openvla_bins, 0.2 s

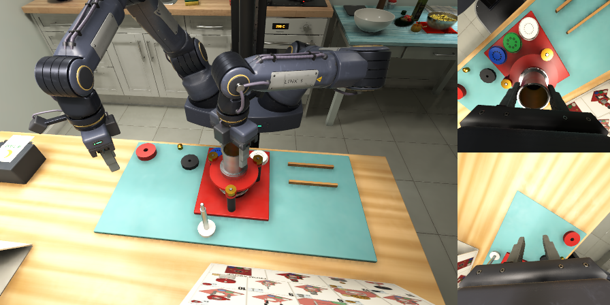R -283 18 611, 3 68 73, -48 -63 60, 37. L 13 6 638, 3 68 73, 67 53 -52, 57. Base. Camera 1495, -3 -68 -73

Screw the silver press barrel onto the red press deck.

128 128 128 128 128 128 86 128 128 128 128 128 128 164 128 128 128
